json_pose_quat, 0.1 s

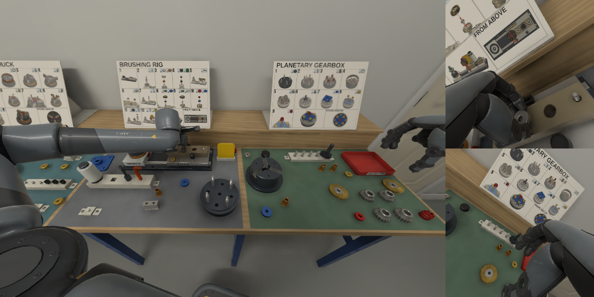R 500 -340 1144, 0 0 -100, 99 17 0, 62, tips 17 7 124, 27 86 125, 6 86 125, -13 40 67. L 580 325 954, 0 0 -100, -90 -43 0, 20, tips 18 -28 123, 25 -63 124, 6 -65 124, -13 -40 61. Base. Head 15 42. Camera 131 21 1400, 72 19 -67, 26 -97 0
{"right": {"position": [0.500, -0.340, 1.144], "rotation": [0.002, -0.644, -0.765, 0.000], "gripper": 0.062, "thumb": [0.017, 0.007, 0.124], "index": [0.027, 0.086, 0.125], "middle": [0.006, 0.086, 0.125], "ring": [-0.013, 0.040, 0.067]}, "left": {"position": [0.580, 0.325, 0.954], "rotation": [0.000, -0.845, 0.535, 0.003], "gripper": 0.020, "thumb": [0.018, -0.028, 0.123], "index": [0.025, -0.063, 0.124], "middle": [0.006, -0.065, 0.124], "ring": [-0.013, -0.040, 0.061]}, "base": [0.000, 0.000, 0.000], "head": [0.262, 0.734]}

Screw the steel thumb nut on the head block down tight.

{"right": {"rotation": [0.002, -0.644, -0.765, 0.001], "gripper": 0.063, "index": [0.027, 0.087, 0.125]}, "left": {"position": [0.579, 0.327, 0.954], "rotation": [0.000, -0.708, 0.706, -0.002], "gripper": 0.005, "thumb": [0.018, -0.043, 0.119], "index": [0.024, -0.055, 0.122], "middle": [0.006, -0.059, 0.122], "ring": [-0.013, -0.040, 0.059]}}
